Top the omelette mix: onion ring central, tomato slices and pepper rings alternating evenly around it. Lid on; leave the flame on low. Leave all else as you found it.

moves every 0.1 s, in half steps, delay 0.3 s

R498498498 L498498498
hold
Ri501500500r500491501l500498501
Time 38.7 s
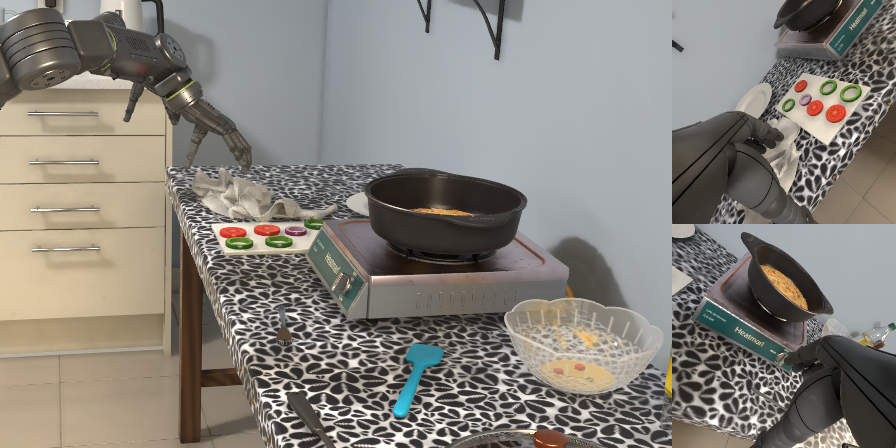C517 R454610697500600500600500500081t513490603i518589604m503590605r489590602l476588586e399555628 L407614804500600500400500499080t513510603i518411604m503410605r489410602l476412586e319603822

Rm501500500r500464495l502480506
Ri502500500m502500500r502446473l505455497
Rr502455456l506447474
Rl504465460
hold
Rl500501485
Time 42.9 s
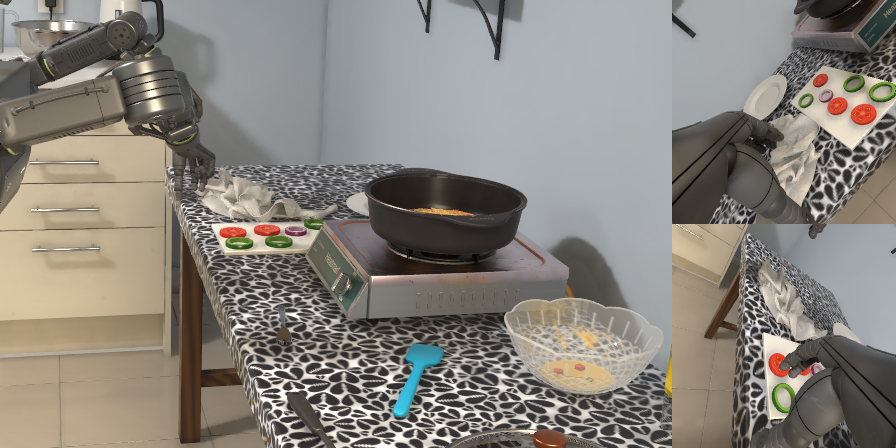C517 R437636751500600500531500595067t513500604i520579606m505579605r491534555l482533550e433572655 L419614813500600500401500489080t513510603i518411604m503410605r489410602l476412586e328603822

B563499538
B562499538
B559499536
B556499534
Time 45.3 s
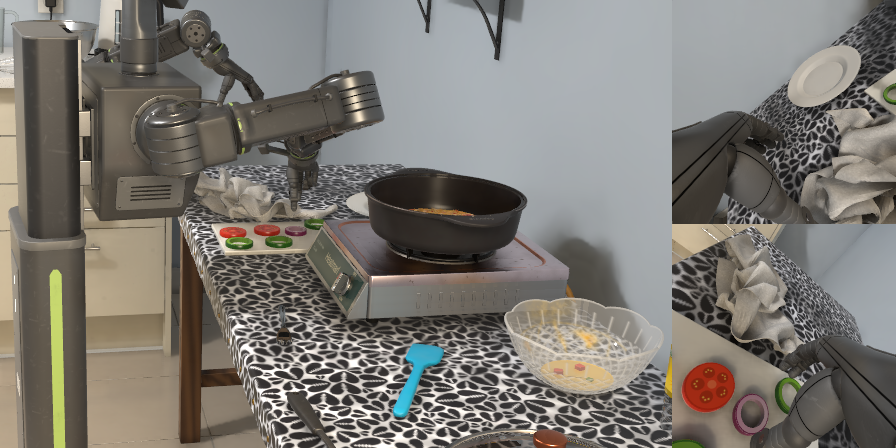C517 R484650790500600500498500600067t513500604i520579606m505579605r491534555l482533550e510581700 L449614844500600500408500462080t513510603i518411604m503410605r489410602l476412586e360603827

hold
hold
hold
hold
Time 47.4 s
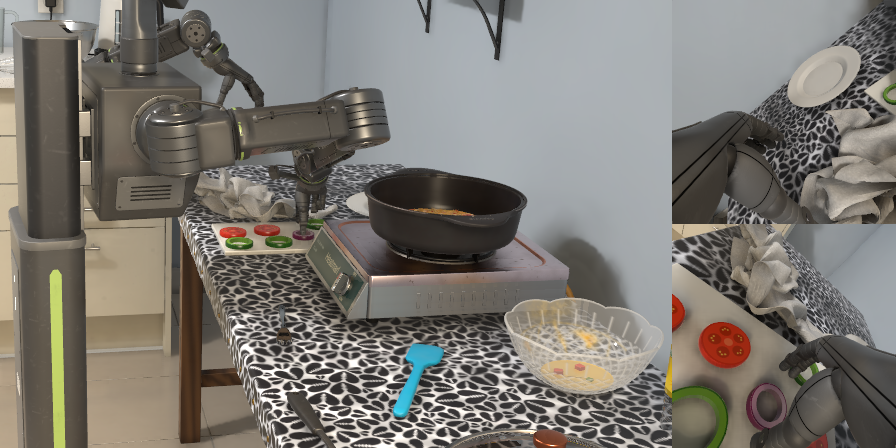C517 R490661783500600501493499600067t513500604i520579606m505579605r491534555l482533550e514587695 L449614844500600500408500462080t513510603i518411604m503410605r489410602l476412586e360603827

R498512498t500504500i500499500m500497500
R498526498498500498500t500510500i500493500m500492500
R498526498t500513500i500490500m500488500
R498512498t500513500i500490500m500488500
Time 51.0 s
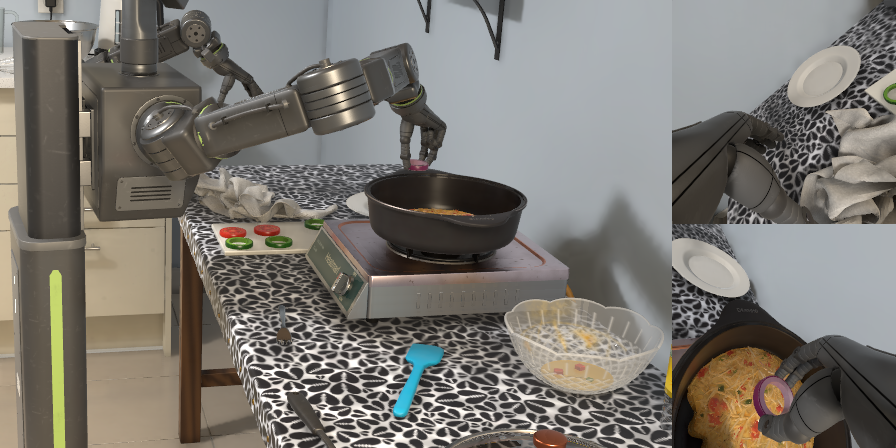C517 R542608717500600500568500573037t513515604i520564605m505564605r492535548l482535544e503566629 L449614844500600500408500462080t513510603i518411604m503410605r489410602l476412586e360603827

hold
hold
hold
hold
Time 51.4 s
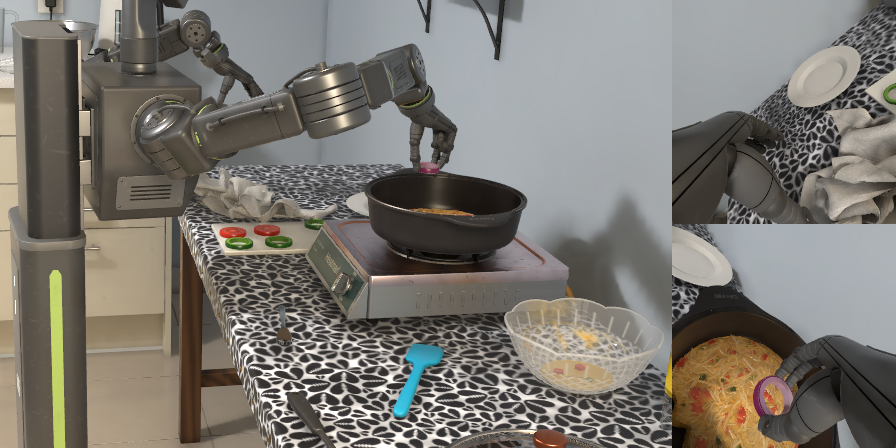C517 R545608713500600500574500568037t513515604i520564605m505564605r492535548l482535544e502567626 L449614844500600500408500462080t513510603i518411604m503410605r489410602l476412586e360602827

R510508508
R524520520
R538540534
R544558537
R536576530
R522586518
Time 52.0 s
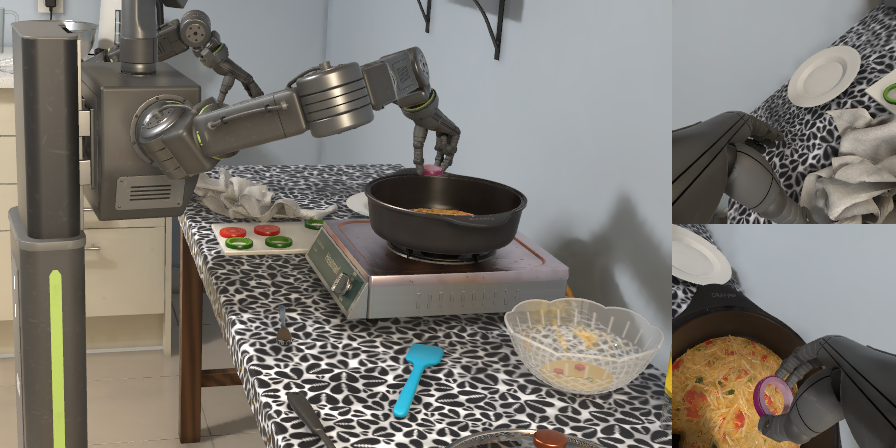C517 R548610715500600500574500568037t513515604i520564605m505564605r492535548l482535544e503567627 L449614844500600500408500462080t513510603i518411604m503410605r489410602l476412586e360602827

R510580508
R504568502e510516512
R500552500e508512512
R498538498e506512508
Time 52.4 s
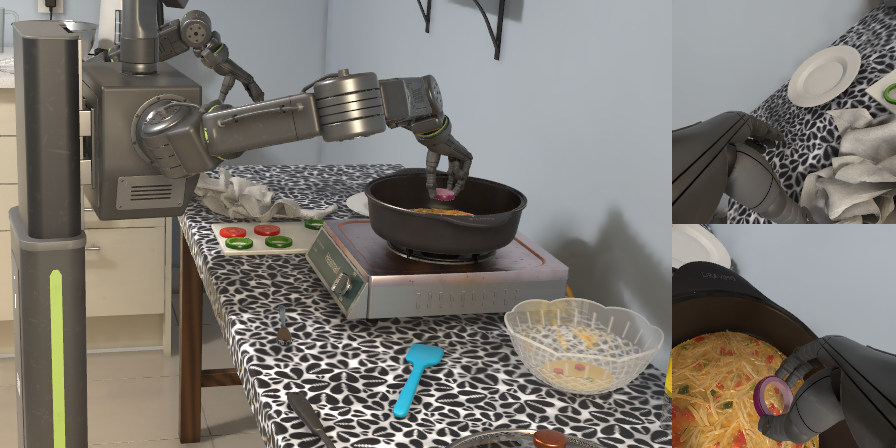C517 R554624720500600500574500568037t513515604i520564605m505564605r492535548l482535544e508571634 L449614844500600500408500462080t513510603i518411604m503410605r489410602l476412586e360602827

R498522498
hold
hold
hold
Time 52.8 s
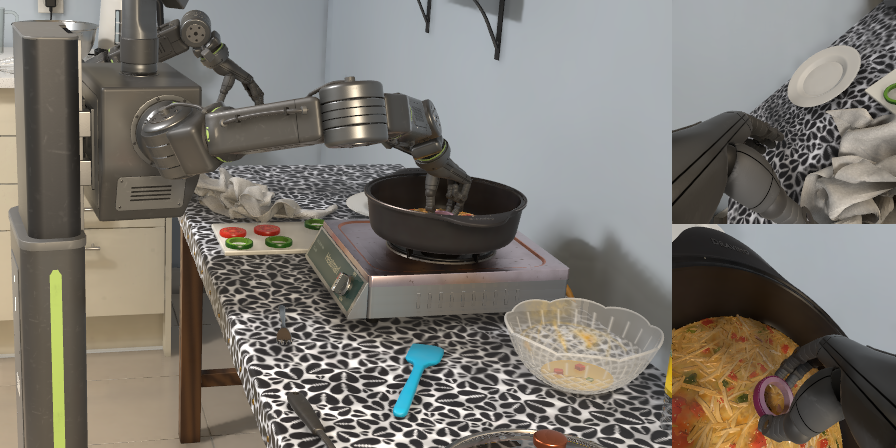C517 R554633721500600500574500568037t513515604i520564605m505564605r492535548l482535544e510574636 L449614844500600500408500462080t513510603i518411604m503410605r489410602l476412586e360603827

R500496498t500506499i499498500m500497499r500501500
R500494498t500502500i500499500m500499500
R500486498t500499500i500501500m500501500r500499500
R498480498t500498500i500501500m500501500r500499500
R498462498t500498500i500502500m500502500
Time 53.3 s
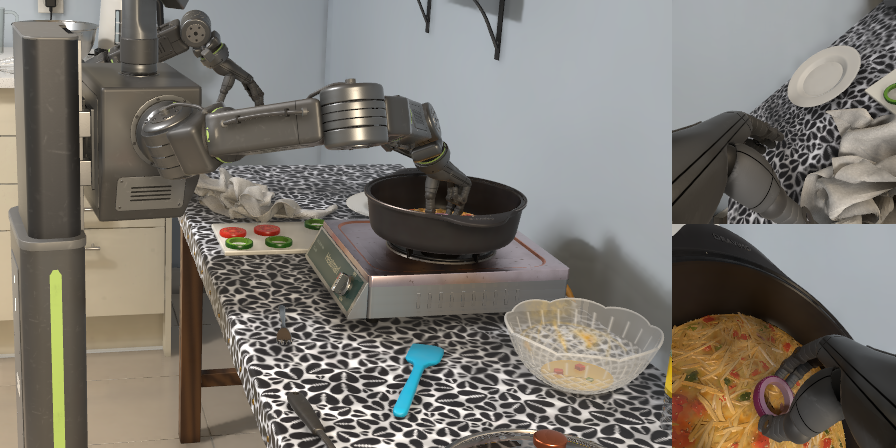C517 R554633721500600500574500568037t513515604i520564605m505564605r492535548l482535544e510574636 L449614844500600500408500462080t513510603i518411604m503410605r489410602l476412586e360603827

R496442500t500498500i500503500m500503500
R494412506500494500500t500495500i500506500m500506500r500500501l500500501
R484396516500486500500t500490500i500511500m500510500r500500503l500498502
R463404542500480500500t500485500i500515500m500515500l500499502
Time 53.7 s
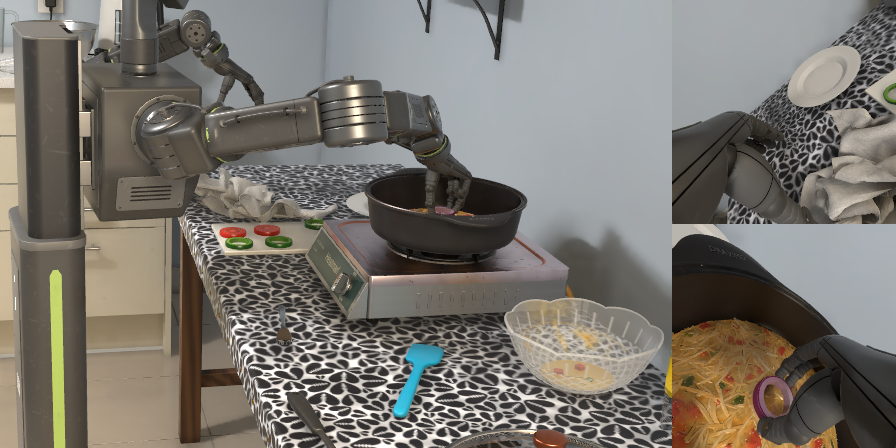C517 R554629721500600500574500568041t513512605i520566605m505566605r492534548l482535544e510573635 L449614844500600500408500462080t513510603i518411604m503410605r489410602l476412586e360603827

R441430569500478500500t500486500i500514500m500514500l501498503e503460546
R425462591498478500500m500509500r500500502e507460564
R417484601500480500500l501499503e509466574
R413496605500480502500r500500502e511474580
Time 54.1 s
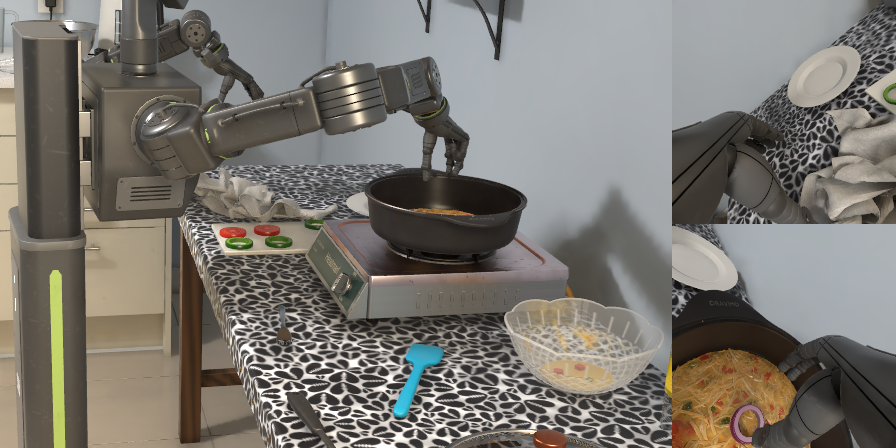C517 R551613725501600500568500573066t513501605i520579606m505578605r492534551l482534546e508568636 L449614843500600500408500462080t513510603i518411604m503410605r489410602l476412586e360603827

R413500603502480502500e509480584
R413504603502480500500r500500502l500500501
R415512603502482500500l500500501
R415522601500480500500
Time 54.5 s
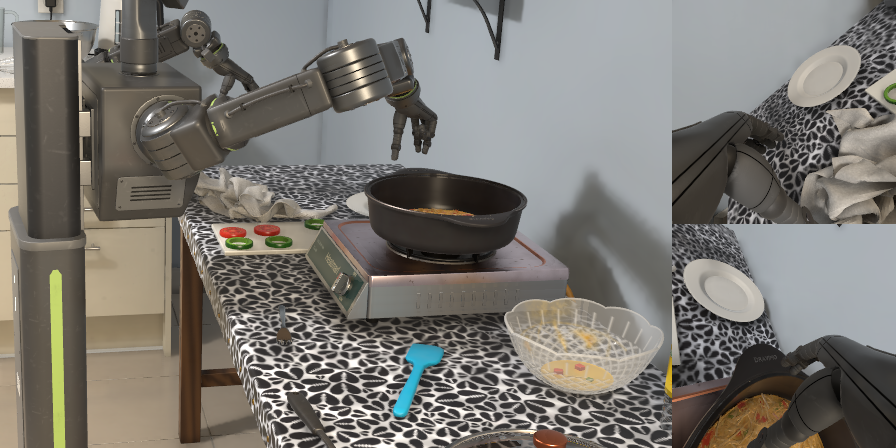C517 R538609741501600499559500581078t513494605i520585606m505584605r492534553l482532548e510561648 L449614844500600500408500462080t513510603i518411604m503410605r489410602l476412586e360603827

R419536597500480500500r500500501
R423556589502476500500e501516594
R433574581502476500500
R445596565502476502500
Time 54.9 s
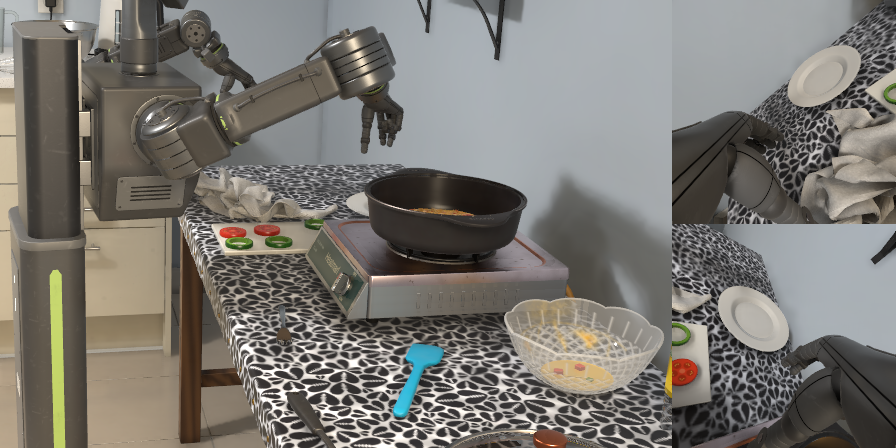C517 R522612763501600499548501588078t513494605i520585606m505584605r492534555l482532550e511559665 L449614844500600500408500462080t513510603i518411604m503410605r489410602l476412586e360603827

R457612551502476502500
R468624536502476500500
R474628526502478500500
R480628520502482500500e505572546
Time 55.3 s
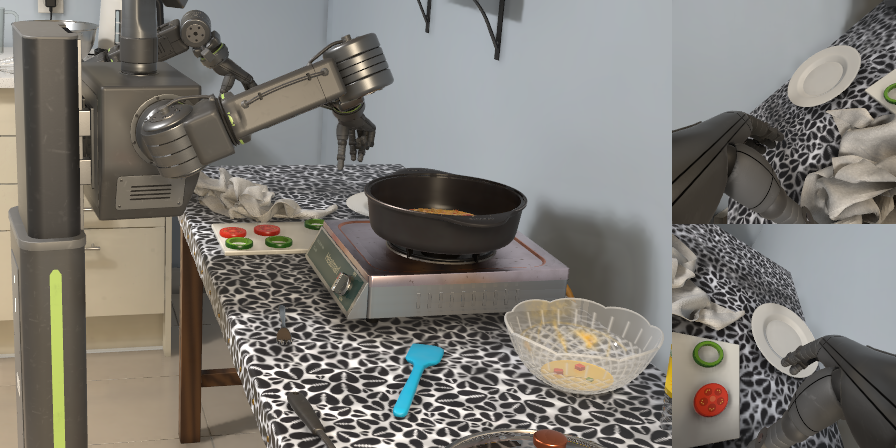C517 R510626777500600499535501594078t513494605i520585606m505584605r492534555l482532550e512563681 L449614844500600500408500462080t513510603i518411604m503410605r489410602l476412586e360602827

R484620516502486500500e502570538
R488598510502490500500
R494570502
R498538498
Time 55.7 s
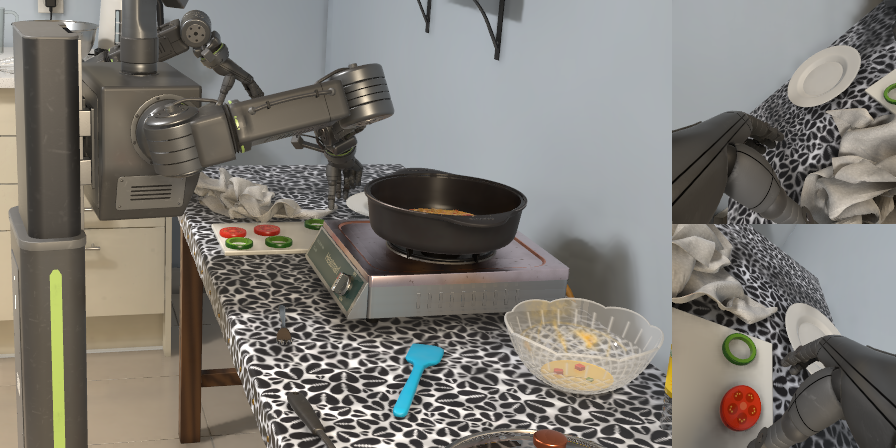C517 R506649783500600499522501598078t513494605i520585606m505584605r492534555l482532550e513576690 L449614844500600500408500462080t513510603i518411604m503410605r489410602l476412586e360602827

R500516498
hold
hold
hold
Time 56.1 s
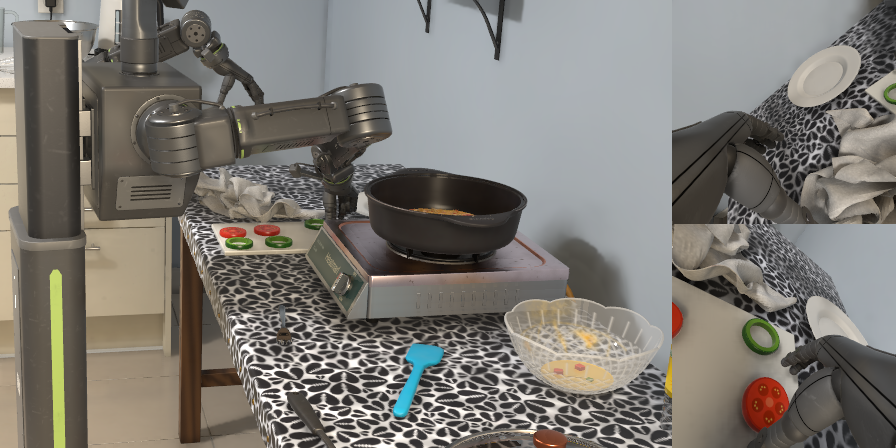C517 R505661784500600500519500598078t513494605i520585606m505584605r492534555l482532550e514585694 L449614844500600500408500462080t513510603i518411604m503410605r489410602l476412586e360603827

R500514496t500502500i500499500m500498500
R500526496500500498500t500508500i500493500m500492500
R498524496t500511500i500489500m500488500
R498512498t500510500i500490500m500488500
Rt500510500i500491500m500488500
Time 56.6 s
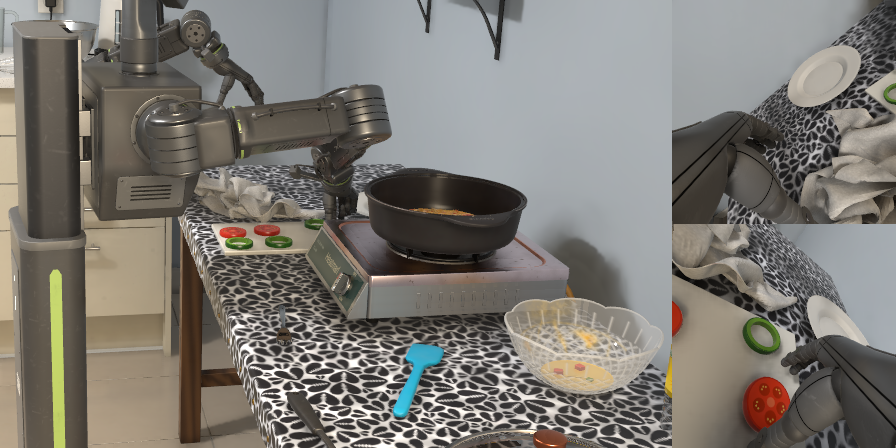C517 R505662784500600500519500598077t513495605i520585606m505584605r492534555l482532550e514586694 L449614844500600500408500462080t513510603i518411604m503410605r489410602l476412586e360603827

Rt500511500i500490500m500488500
Rt500510500i500490500m500488500
Rt500498500i500493500m500501500
R500494496t500504499i500502499m500499499
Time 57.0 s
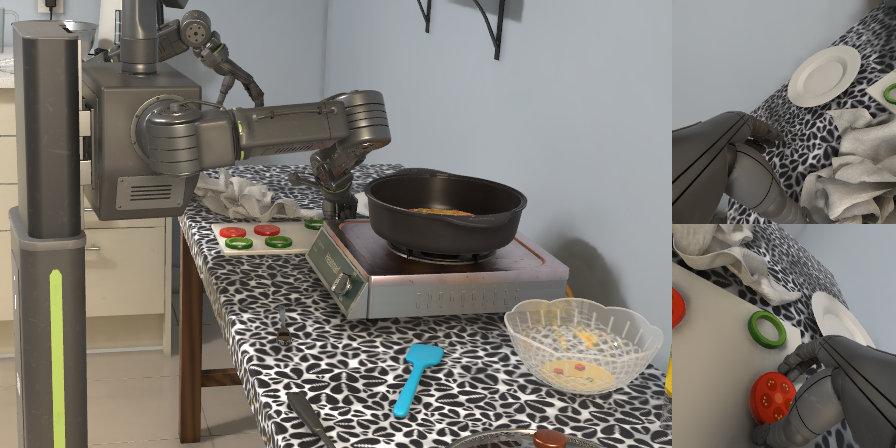C517 R505665784501600500519500598054t513506605i520573606m505572605r492534555l482532550e514588695 L449614844500600500408500462080t513510603i518411604m503410605r489410602l476412586e360603827

R500486496t500509499i499502499m500498499r500500497l500501498
R500468498m500497499l501500498
R498450498i499497500m500494499
R498436498i500495500m500493499r500500498l500500498
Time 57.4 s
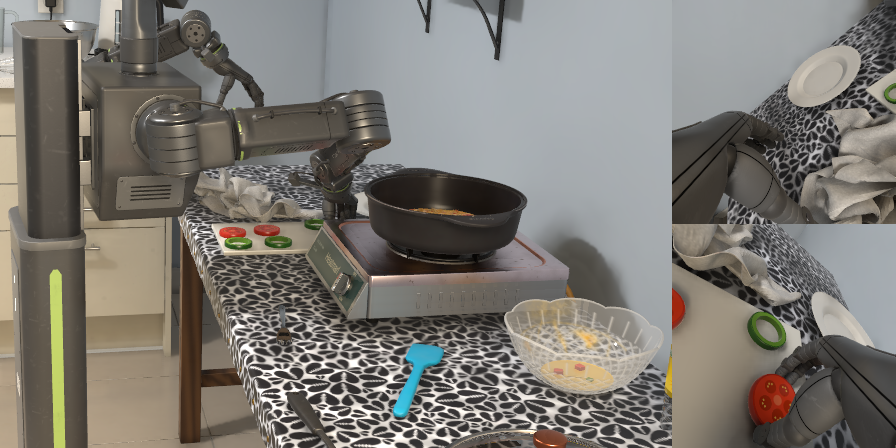C517 R505664784501600500519500598050t513506605i520567606m505569606r492534555l482532550e514588694 L449614844500600500408500462080t513510603i518411604m503410605r489410602l476412586e360603827

R498432498r500500498l500500498
R498450498t500507500r500500498
hold
R498492498t500508500i500498500r499500498l500501499
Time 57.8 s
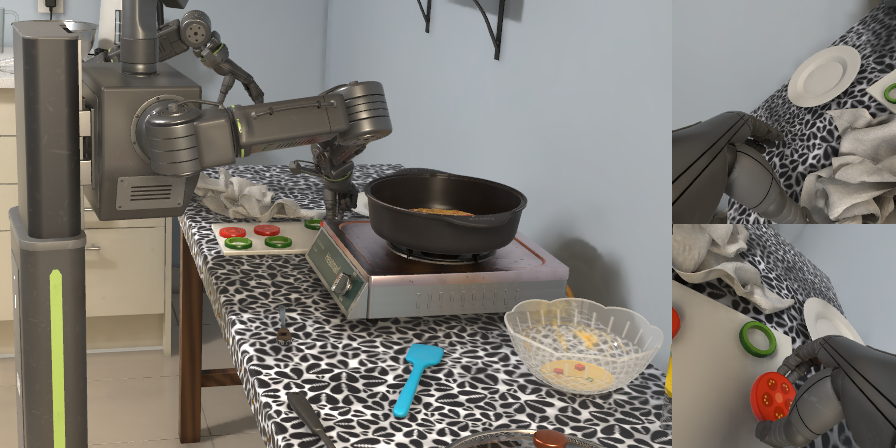C517 R505657784501600500519500598047t513509604i520569605m505569605r492534552l483533547e514583693 L449614844500600500408500462080t513510603i518411604m503410605r489410602l476412586e360603827

hold
hold
R504478486500504500500
R510452476500508500500r500501499l500501499
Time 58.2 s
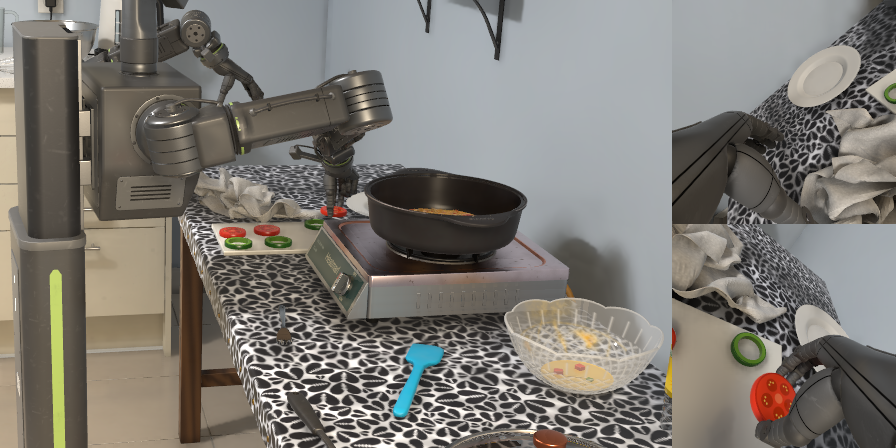C517 R505651784501600500519500598046t513509605i520568605m505567605r492534550l482533546e513579692 L449614844500600500408500462080t513510603i518411604m503410605r489410602l476412586e360603827

R519420460500514500500
R523400448500518500500
R529390438500520500500e495430430
R531388430500520500500
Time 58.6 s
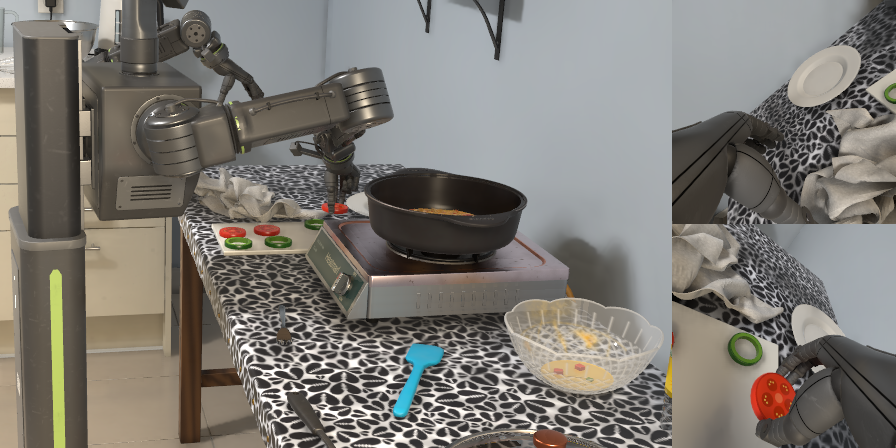C517 R506648783501600500521500598045t513510605i520568605m505567605r491534549l482534545e514577690 L449614844500600500408500462080t513510603i518411604m503410605r489410602l476412586e360603827

R537392422500522500500t501507499i500496500m500494499r500501499
R541400413500524502500
R547414401500524502500
R551430393498524500500e483474396
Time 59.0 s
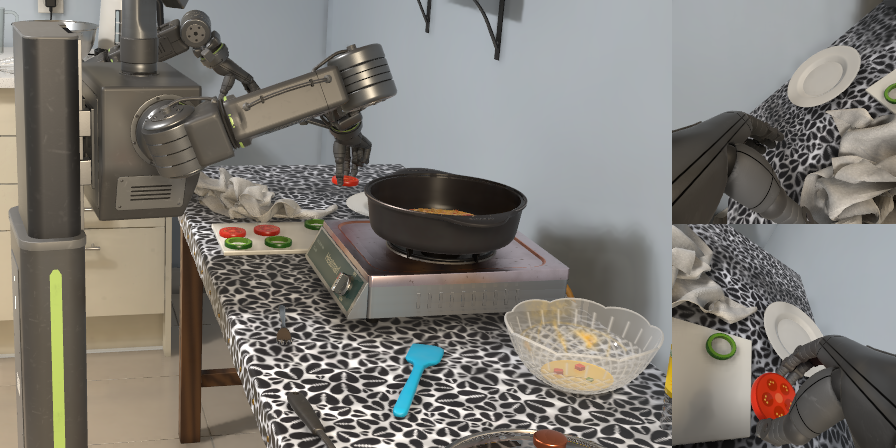C517 R510630773501600500532500595044t513511605i520568605m505567605r491535549l482535544e513566678 L449614844500600500408500462080t513510603i518411604m503410605r489410602l476412586e360603827

R555448385498526500500e481484394
R558466379498526500500e481498392
R560482375498526500500e481514390
R562494375498524500500e479524394
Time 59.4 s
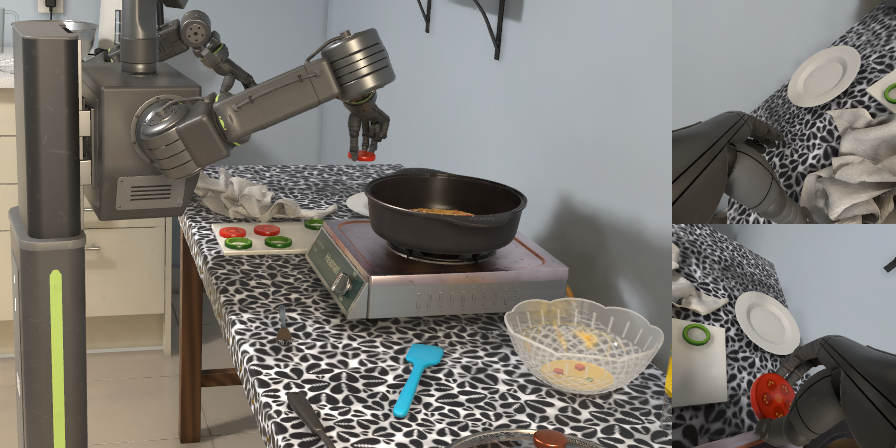C517 R518614756500600501545499589043t513511604i520566605m506566605r491536548l482535544e511559660 L449614844500600500408500462080t513510603i518411604m503410605r489410602l476412586e360603827

R560510377498524500500e477534400
R556530383500524500500e477540410
R543564409500524500500e487544434
R529594440498522500500e500542464
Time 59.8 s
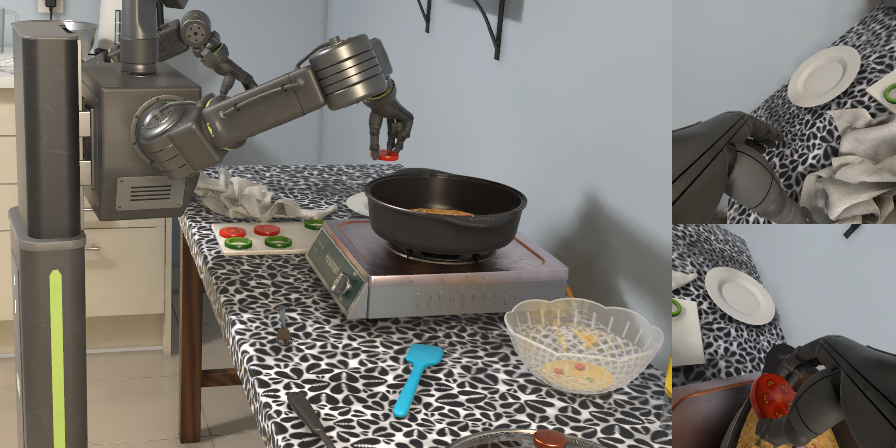C517 R529609735501600500559499581043t513511604i520566605m506566605r491536548l482535544e507560641 L449614844500600500408500462080t513510603i518411604m503410605r489410602l476412586e360603827

R516602468498518500500t499508499e510538490
R506592484498514500500e512530500
R500568494
R498548496
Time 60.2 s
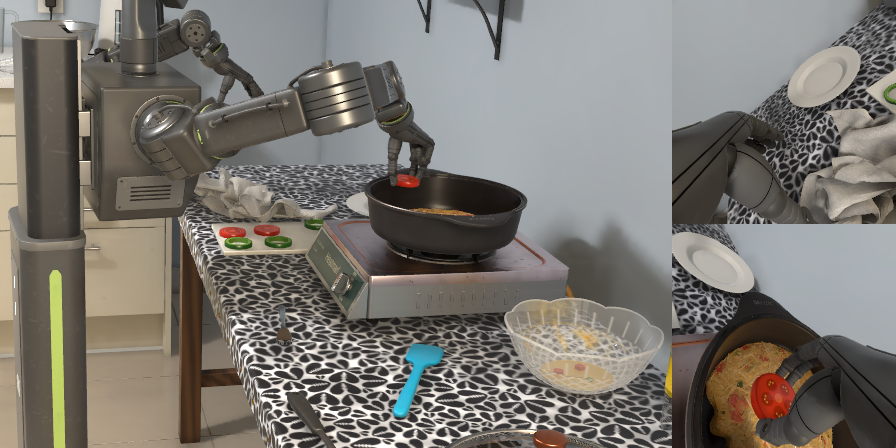C517 R537619718500600501570499572043t513511604i520566605m506566605r491536548l482535544e504568628 L449614843500600500408500462080t513510603i518411604m503410605r489410602l476412586e360603827

R498526498
hold
hold
hold
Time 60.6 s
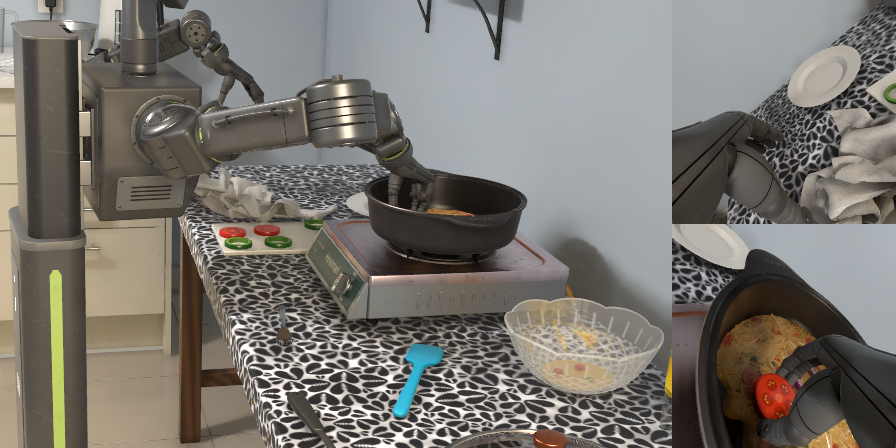C517 R538633717500600500574500567042t513511604i520566605m506566605r491536548l482535544e506572628 L449614844500600500408500462080t513510603i518411604m503410605r489410602l476412586e360603827

R500496498t501505500i500499500m500496500
R500494498t500502500m500499500
R500488498t500499500i500501500m500501500
R498480498t500499500
R498462498t500498500i500502500m500502500
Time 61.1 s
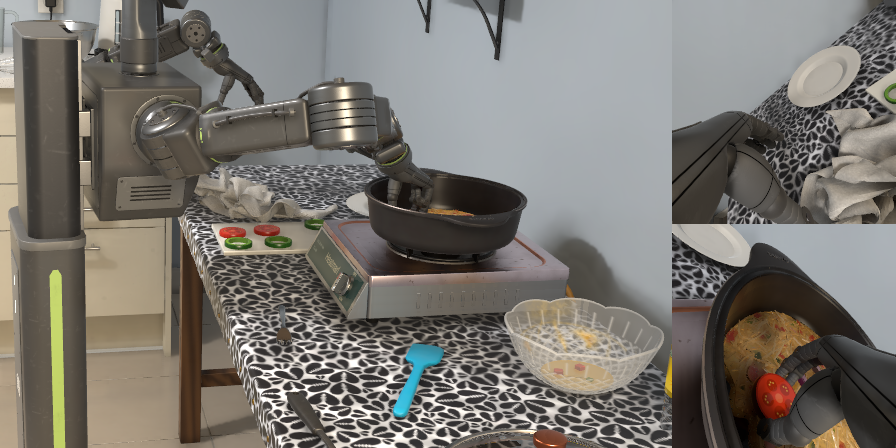C517 R538634717500600500574500567042t513511604i520566606m506566605r491536548l482535544e506573628 L449614844500600500408500462080t513510603i518411604m503410605r489410602l476412586e360603827

R496442500t500498500i500503500m500503500
R490414508500490500500t500494500i500506500m500506500r500499501l500500501
R476400520500482500500t500490500i500511500m500511500r500498503l500500502
R455414549500474500500t500487500i500514500m500514500r500498503l501498504e496454530
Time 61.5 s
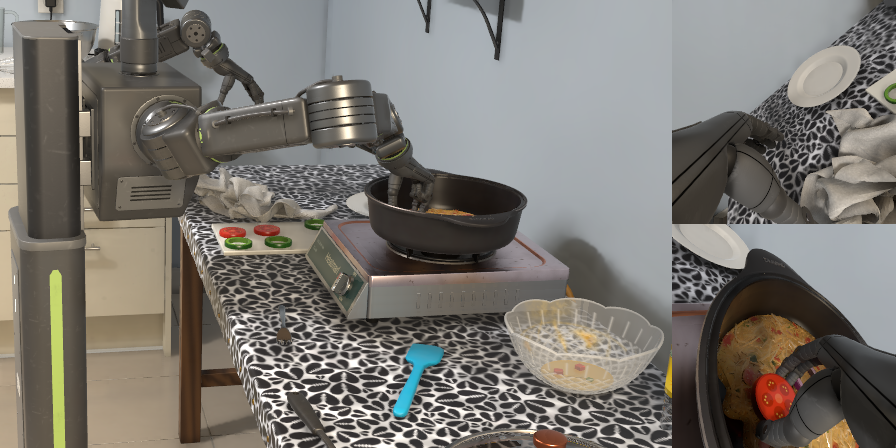C517 R538631717500600500574500567046t513509604i520567606m506568605r491536548l482535544e506572628 L449614844500600500408500462080t513510603i518411604m503410605r489410602l476412586e360603827

R433444577500474500500r500499505l501499504e509452556
R419474597500474500500l500500502e517456578
R413492603500476500500r500500503l500500501e519462588
R411506601502474502500r500500502l500500501e519472594
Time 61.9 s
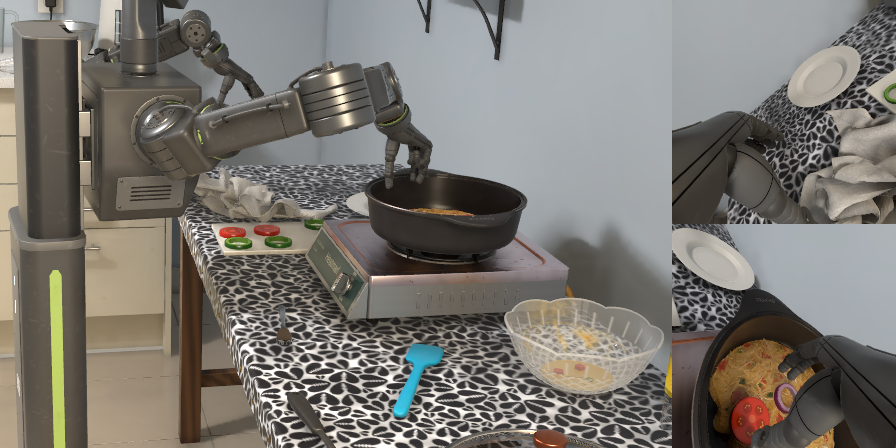C517 R534616720500600500568500573066t513500605i520578606m506578606r492534550l482534546e504566629 L449614843500600500408500462080t513510603i518411604m503410605r489410602l476412586e360603827

R409516597502474502500
R407532591502474502500r500500501l500500501
R409552581502474500500
R411572569502474500500
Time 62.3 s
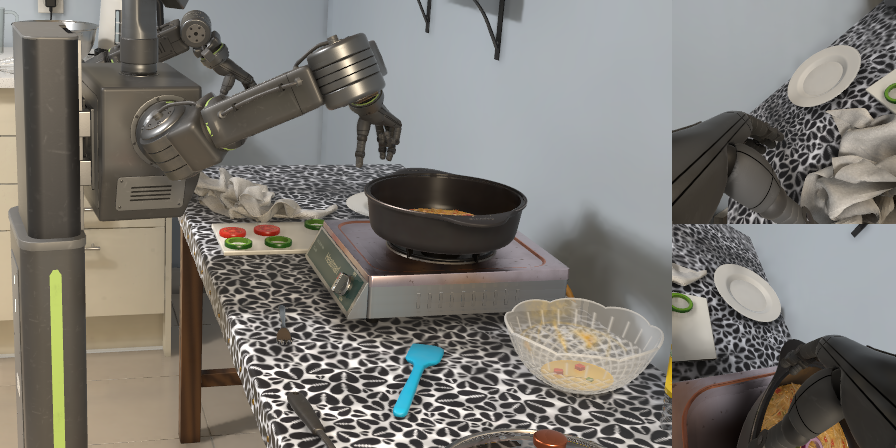C517 R522613736501600499557500582077t513495604i520584606m506584605r492534554l482533548e507558644 L449614844500600500408500462080t513510603i518411604m503410605r489410602l476412586e360603827

R415588557502474500500
R417596547502474502500e515538588
R419602543502474502500
R421604541502476502500
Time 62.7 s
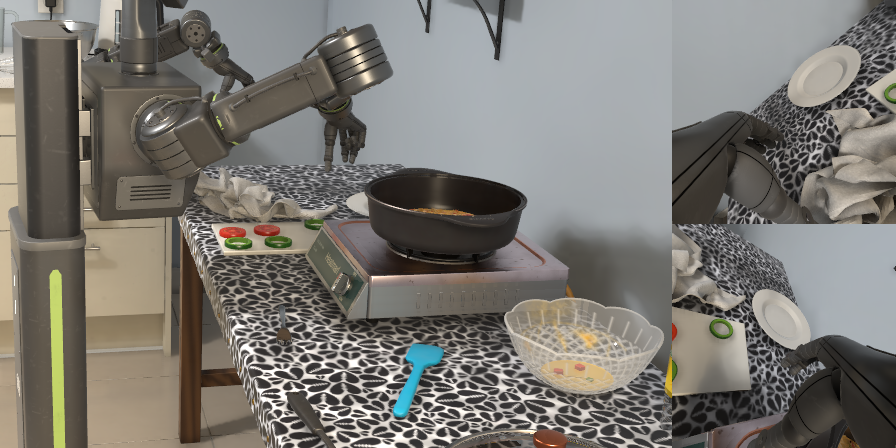C517 R506619753501600499543500590077t513495604i520584606m506584605r492534555l482533549e510558661 L449614844500600500408500462080t513510603i518411604m503410605r489410602l476412586e360603827

R420604539502476500500
R428604535502476500500
R436600531500480500500
R458586521500486500500
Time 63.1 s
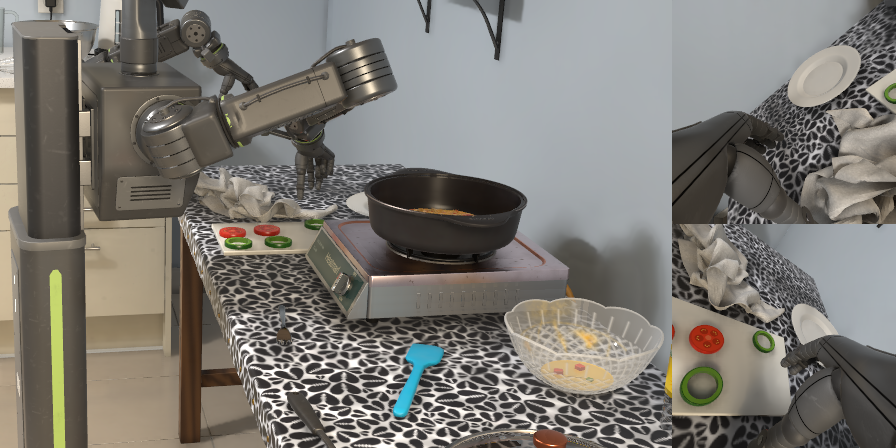C517 R490638763500600499527500596077t513495604i520584606m506584605r492534555l482533549e513566677 L449614844500600500408500462080t513510603i518411604m503410605r489410602l476412586e360603827

R476566508
R492538500502498500500
hold
R500504498
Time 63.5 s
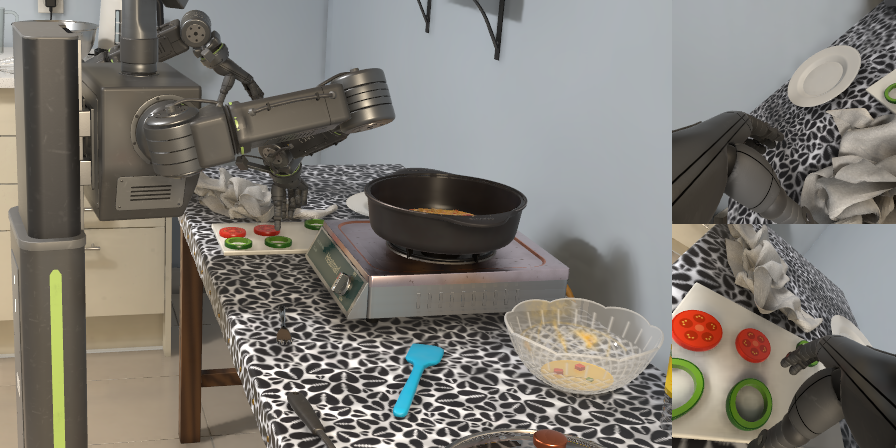C517 R479656770500600499515501599077t513495604i520584606m506584605r492534555l482533549e514579690 L449614844500600500408500462080t513510603i518411604m503410605r489410602l476412586e360603827

hold
hold
R498514498t500503500i500498500m500498500l501499501
R498526496t500509500i500492500m500492500
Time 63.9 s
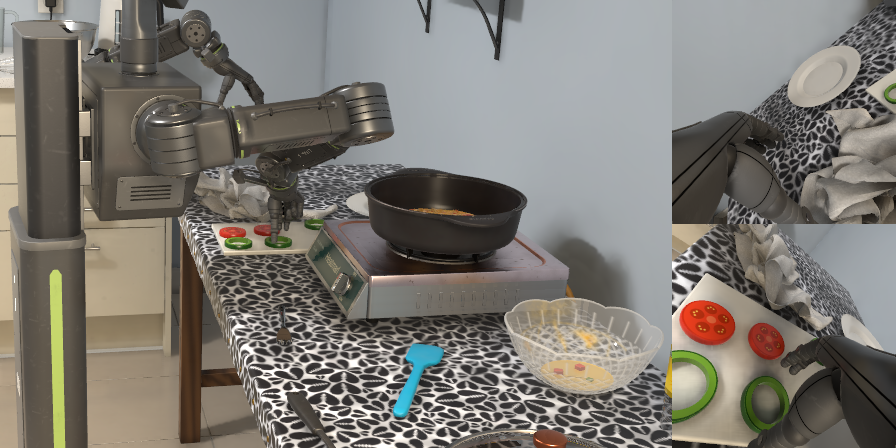C517 R478661770500600500514500599077t513495604i520584606m506584605r492534555l482533549e515584691 L449614844500600500408500462080t513510603i518411604m503410605r489410602l476412586e360603827

R498526496t500512500i500489500m500489500
Rt500512500i500490500m500488500
R498502498t500512500i500490500m500488500
Rt500512500i500489500m500488500
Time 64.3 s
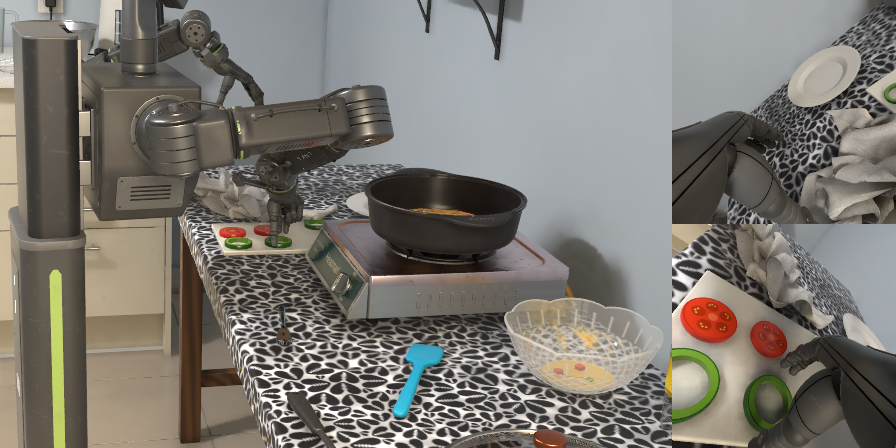C517 R478663770500600500514500599071t513498605i520581606m506582605r492534555l482533550e515586692 L449614844500600500408500462080t513510603i518411604m503410605r489410602l476412586e360603827

Rt500499500i500496500
Rt500505500i499501500m500500499l500500499
R498496496t501509499i499501499m499500499r500500498l500500498
R498486496
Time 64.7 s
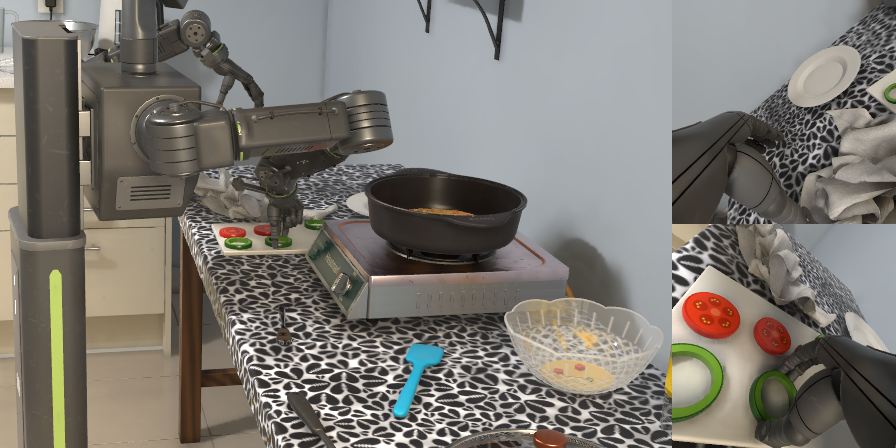C517 R478665770500600500514500599049t513509605i520570606m506571606r492534555l482532550e515587692 L449614844500600500408500462080t513510603i518411604m503410605r489410602l476412586e360603827

R498468498i500498500m500497500r500500497l501500498
R500450498i500495500m500494500l501500498
R500436498t500506500i500494500r500500498
R500432498r500500498l500500498e492440490
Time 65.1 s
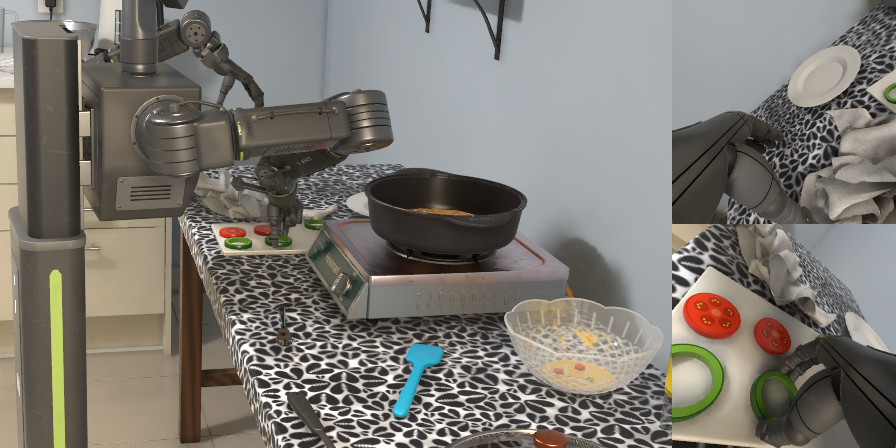C517 R478664770500600500514500599048t513511604i520571605m505572605r492533554l482532549e515587692 L449614844500600500408500462080t513510603i518411604m503410605r489410602l476412586e360603827

R498450498t500507499i500496500r500500498l500500498e494456492
Re494476500
hold
Rm500497499r500501499l500501499
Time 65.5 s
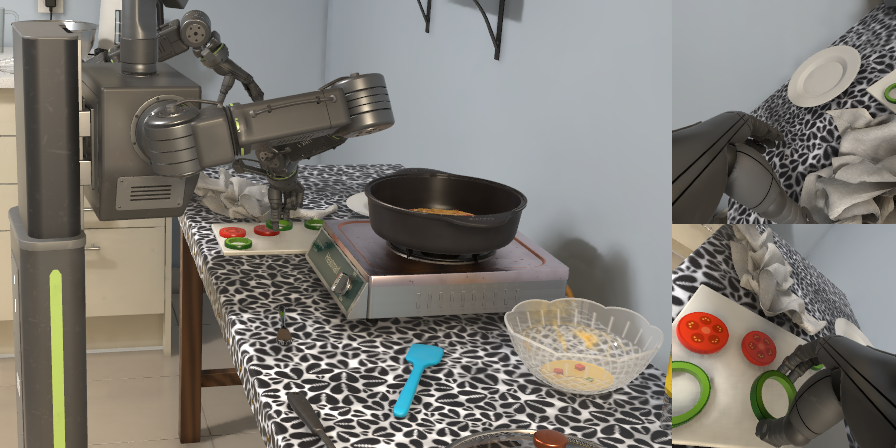C517 R478654770500600500514500599047t513510605i520570605m505570605r492533552l483533547e514579690 L449614844500600500408500462080t513510603i518411604m503410605r489410602l476412586e360603827

hold
hold
hold
R512480492500504500500t499507500r500501499l500501499
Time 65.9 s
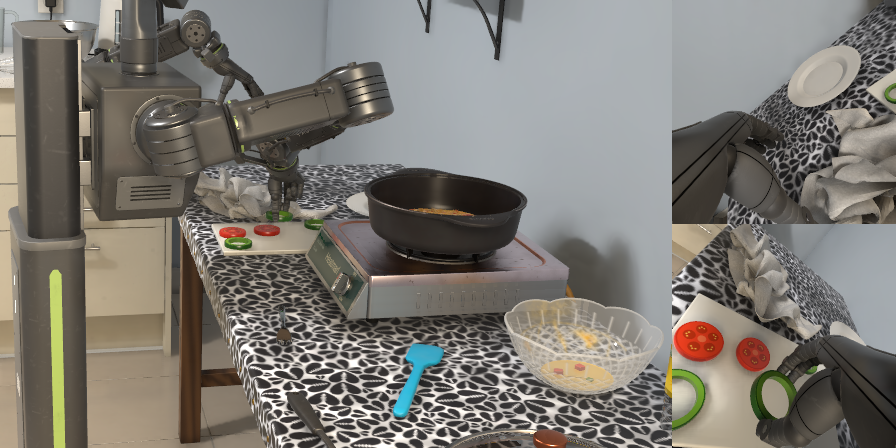C517 R478651770500600500514500599047t513511604i520570605m505570605r492533550l482533545e513576690 L449614844500600500408500462080t513510603i518411604m503410605r489410602l476412586e360603827

R526458484500508500500
R544428475502512500500
R556408467502516500500
R564394465500518500500
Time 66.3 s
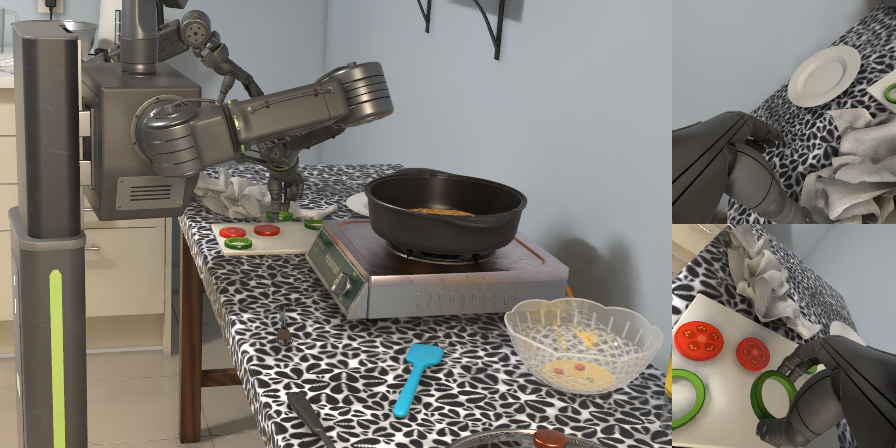C517 R478651770500600500514500599047t513511604i520570605m505570605r492534549l482534544e513575689 L449614844500600500408500462080t513510603i518411604m503410605r489410602l476412586e360603827

R568388463500520500500
R570388461500520500500e479438422
R573394455500520500500t501508500r499501499
R579406443498520500500
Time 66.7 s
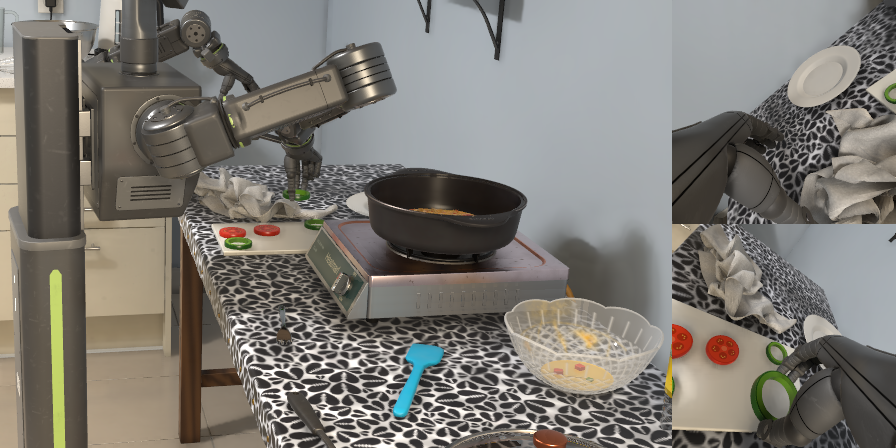C517 R487636765500600500523500597047t512511604i520569605m505570605r492535549l482534544e513565678 L449614844500600500408500462080t513510603i518411604m503410605r489410602l476412586e360603827

R583422431498522500500
R589446417500522500500
R591468407500522500500e489514402
R593486401500520500500e487522404
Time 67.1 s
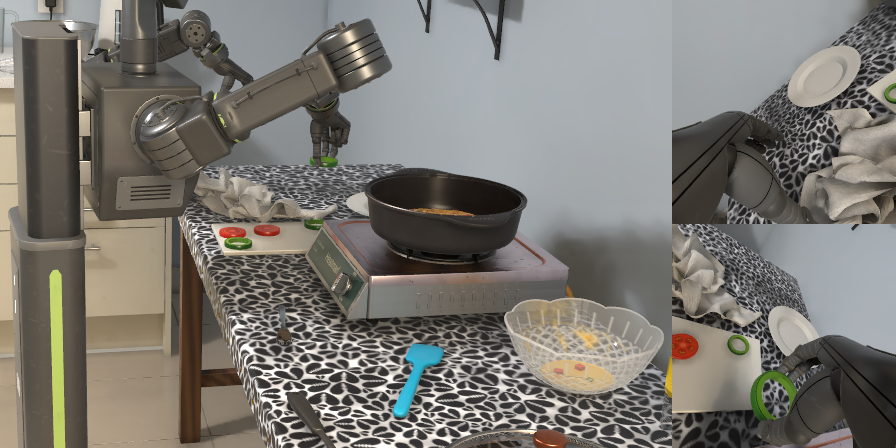C517 R500617757500600500535500594047t512511605i520570605m505570605r491536548l482535544e509556663 L449614844500600500408500462080t513510603i518411604m503410605r489410602l476412586e360603827

R591494397498520500500
R591500397498520498500
R591502395498520498500
R591502395498520500500
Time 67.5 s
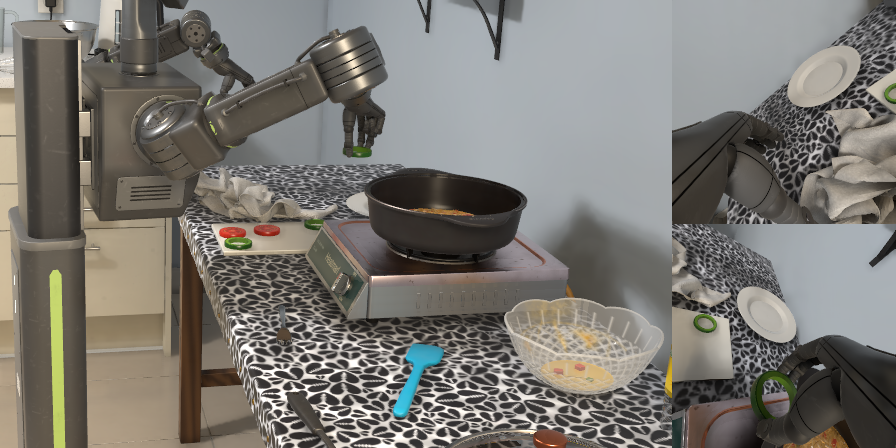C517 R516610742499600501547500588046t512511605i520570605m505570605r491536548l482535544e507558645 L449614844500600500408500462080t513510603i518411604m503410605r489410602l476412586e360603827

R589504395498522500500e477534432
R587516399500522500500e477534442
R581534407500522498500
R563568429498522498500t502507499i499497500m500496500
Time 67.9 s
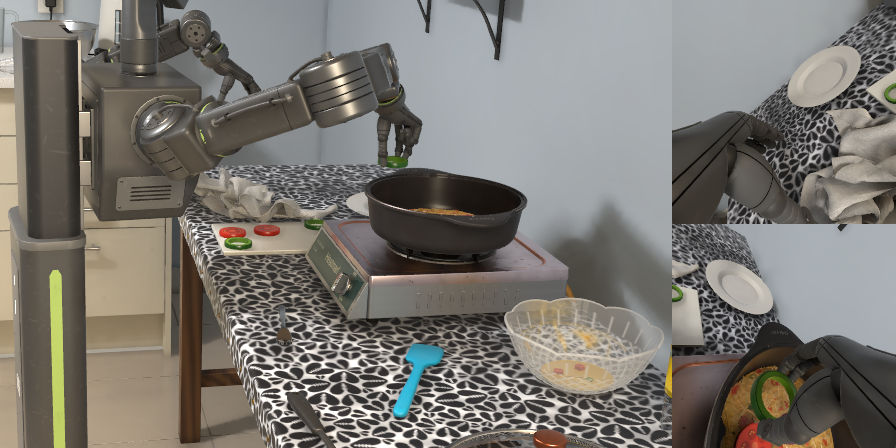C517 R532610723500600500557500582046t512511605i520570605m505570605r491536548l482535544e504565630 L449614844500600500408500462080t513510603i518411604m503410605r489410602l476412586e360603827

R539596455498522498500
R520602478498518498500
R508588490500512498500
R500566494500506500500
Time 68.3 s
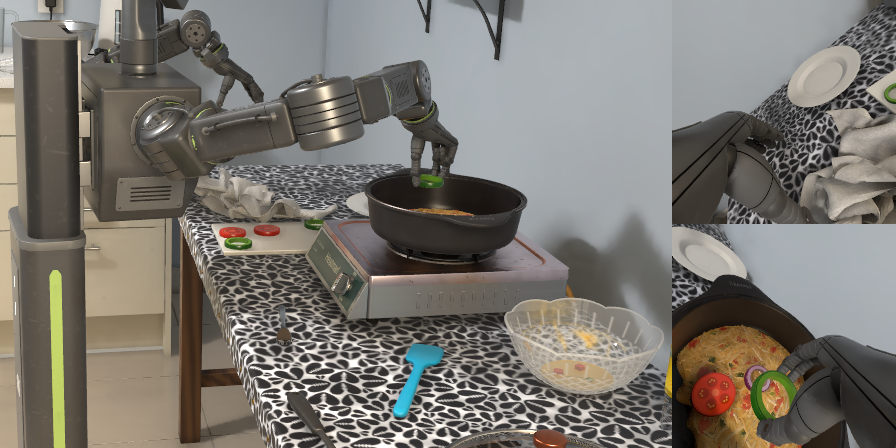C517 R545613708499600501566500575046t512511605i520570605m505570605r491536548l482535544e500572621 L449614844500600500408500462080t513510603i518411604m503410605r489410602l476412586e360603827

R498546498e506508504
R498526498t499507499
hold
hold
